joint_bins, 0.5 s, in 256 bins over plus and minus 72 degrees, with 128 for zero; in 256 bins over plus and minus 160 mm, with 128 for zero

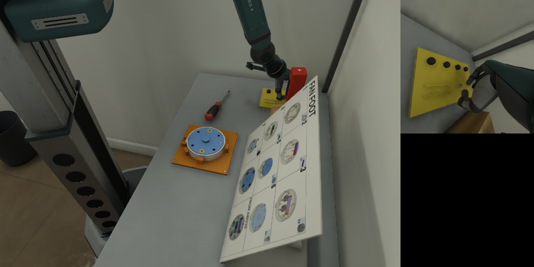R joints 4 87 71 -18 -26, 688 -40 40, 8 -27 -96, 96 29 0, 7, tips 18 31 107, 18 63 108, 6 43 75. Torso joints 856. Base. Camera 248 -704 632, 11 69 -71, 98 -21 -5

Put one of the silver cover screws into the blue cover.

128 131 121 132 127 20 128 128 128 128 128 128 128 128 128 128 128 128 128
